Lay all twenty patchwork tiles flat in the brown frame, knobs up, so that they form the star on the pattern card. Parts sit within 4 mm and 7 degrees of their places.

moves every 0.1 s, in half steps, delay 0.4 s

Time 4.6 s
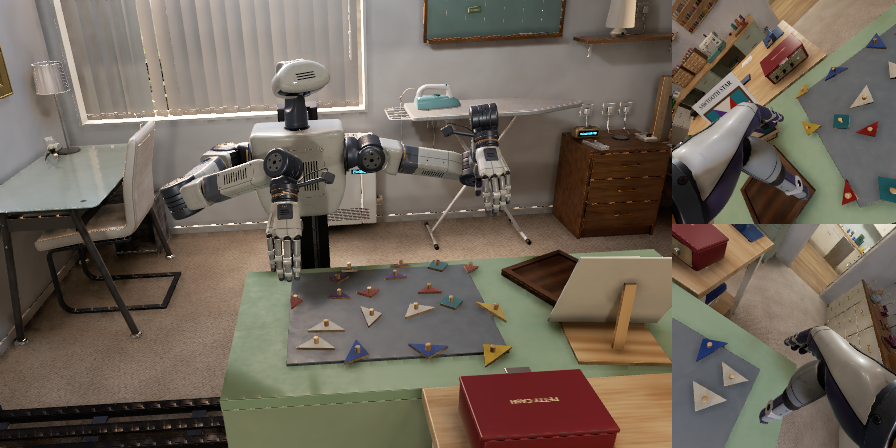C524 R469651530500600500504500400096t515488623i521606624m504606625r487607622l472604602e395630586 L590644593500600500496500600096t515512623i521394624m504394625r487393622l472396602e603651676

hold
Lm500502500
Li498500500m500519499r500511501l500502501
Li496500500m500544485r500542494l502524507
Li495500500m501556462r502564467l506554496
Lm502542456r503552448l507562468
Li498500500m502519468r502524454l504539454
Lr501504475l502512462
Lm501502493
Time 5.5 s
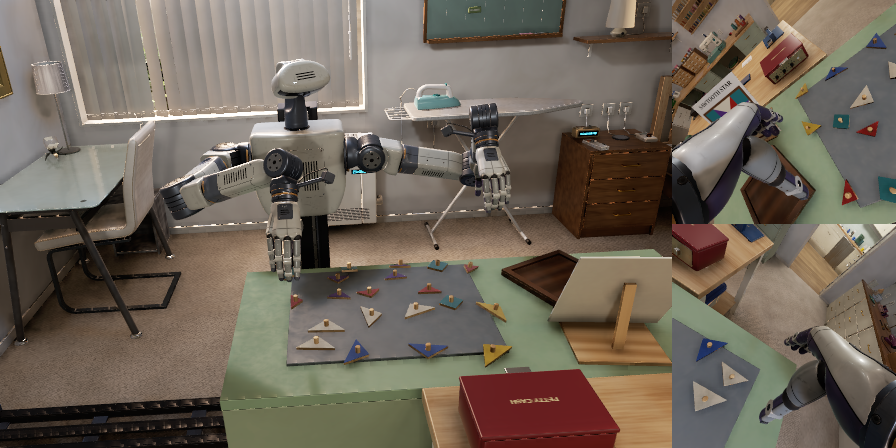C524 R469651530500600500504500400096t515488623i521606624m504606625r487607622l472604602e395630586 L590644593500600500496500600081t515512623i518394624m504438610r488435615l474421609e603651676

Lm500500495r500500498
R500496500 L500496500r500500498l500500498
R500484500e500484500 L500484500e500484500
R500468500e500468500 L500468500e500468500
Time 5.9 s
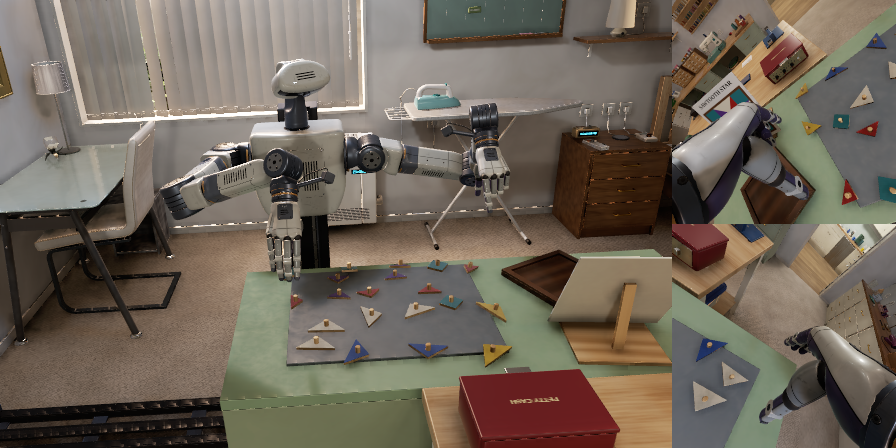C524 R469651530500600500504500400096t515488623i521606624m504606625r487607622l472604602e395630586 L590644593500600500496500600072t515512623i516395624m506457578r490460568l479461562e603651676

R500452500e500454500 L500452500e500452500
R499444501e503448500 L499444501e501446499
R500446500e500450500 L500446500e501448499
R500452500e500452500 L500452500e500452500
